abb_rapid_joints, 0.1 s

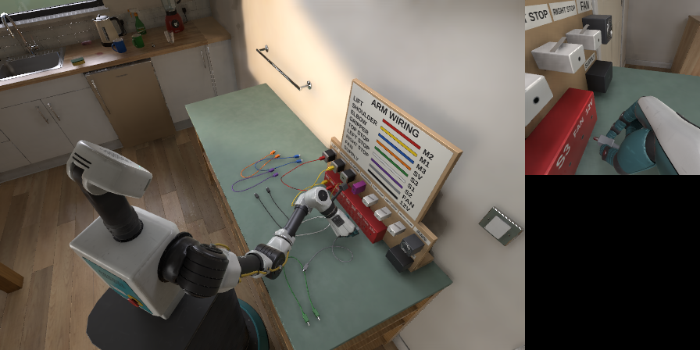R joints 34 10 62 -41 -93 138, 534 -474 48, 43 -40 -81, -69 -73 0, 1, tips 17 35 124, 16 58 125, 7 45 63, -11 44 55, -22 42 50. Torso joints 350. Base. Camera -164 -476 1039, 60 35 -72, 45 -89 -6
MoveAbsJ [33.8,10.2,62.3,-41.2,-93.3,137.6], vmax, fine, tool0;
g_MoveTo 1.4;
Set_thumb [17.4,35.3,123.7];
Set_index [15.9,58.1,124.8];
Set_middle [6.8,45.1,62.7];
Set_ring [-10.6,43.7,55.1];
Set_little [-22.0,42.1,50.2];
Set_torso [349.6];
Set_base [0.0,0.0,0.0];

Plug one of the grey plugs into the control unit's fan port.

MoveAbsJ [35.1,10.7,60.2,-40.3,-92.3,135.6], vmax, fine, tool0;
g_MoveTo 0.0;
Set_thumb [17.7,46.5,119.9];
Set_index [17.9,46.1,120.7];
Set_middle [6.8,45.2,62.9];
Set_ring [-10.8,43.9,54.9];
Set_little [-22.1,42.0,50.0];
Set_base [0.1,0.0,0.0];
